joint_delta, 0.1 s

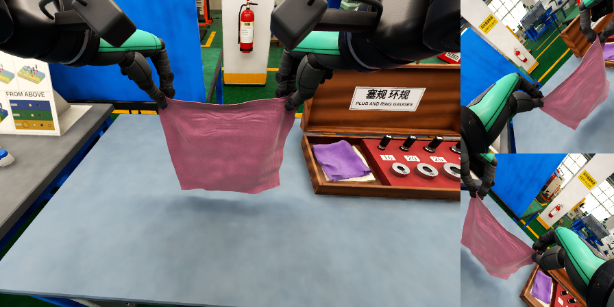R joints 133 54 -98 133 72 -68 69, 444 -67 277, 25 7 -97, 92 30 26, 0, tips 16 44 122, 24 53 125, 6 52 123, -11 43 56, -22 42 51. L joints 95 68 -58 136 70 -78 51, 446 141 276, 24 -7 -97, -92 30 -26, 0, tips 15 -42 126, 24 -51 126, 9 -51 127, -10 -43 56, -22 -42 51. Torso joints 229. Base. Head 4 36. Camera 148 6 444, 72 6 -70, 7 -100 -1

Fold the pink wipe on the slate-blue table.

R475497484490465517501500t502511496i498494498m500496498r500500500l501500500 L477499485489470524492500t502477491i498509497m497512494r499500500l501501500 B500500500
